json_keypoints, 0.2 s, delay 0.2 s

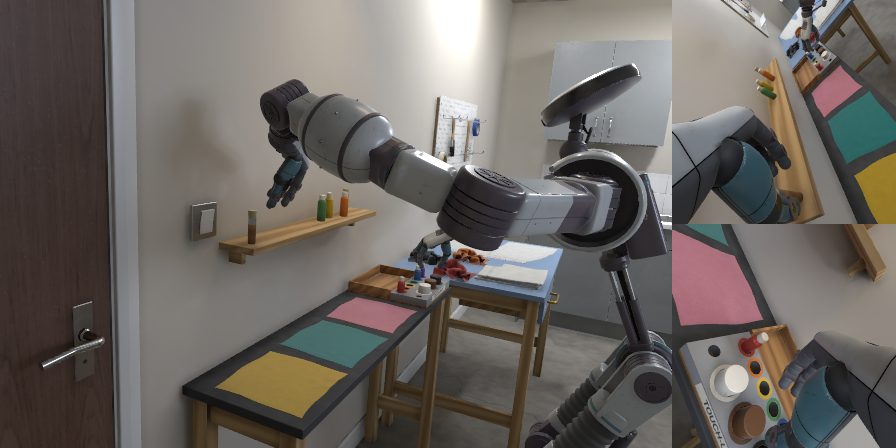R 562 -344 933, 18 -33 -93, 90 44 2, 53, tips 21 21 154, 30 94 155, 6 94 155. L 706 518 1256, 36 6 -93, -17 99 0, 38, tips 21 -28 154, 30 -87 155, 6 -87 155. Base. Camera 51 1520 1437, 44 -88 -19, -89 -46 6
{"right": {"points": [540.4, -305.0, 1044.2, 529.3, -360.1, 932.2, 594.6, -328.5, 933.6], "thumb": [21.3, 21.3, 153.6], "index": [29.8, 94.2, 154.9], "middle": [6.0, 94.2, 154.9]}, "left": {"points": [662.3, 510.8, 1367.7, 701.0, 546.7, 1256.1, 710.6, 489.1, 1256.1], "thumb": [21.0, -28.1, 153.6], "index": [29.9, -86.7, 155.0], "middle": [5.7, -87.1, 154.6]}, "base": [0.0, 0.0, 0.000]}

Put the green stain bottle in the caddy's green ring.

{"right": {"points": [551.4, -253.3, 1096.8, 544.9, -309.3, 984.8, 606.7, -271.7, 985.9], "thumb": [21.4, 21.1, 153.6], "index": [29.7, 94.3, 154.9], "middle": [6.0, 94.0, 154.9]}, "left": {"points": [662.7, 510.9, 1367.9, 701.3, 546.8, 1256.2, 710.9, 489.3, 1256.3], "thumb": [21.1, -28.2, 153.6], "index": [29.9, -86.9, 155.0], "middle": [5.7, -87.0, 154.6]}, "base": [-0.1, -0.2, 0.000]}
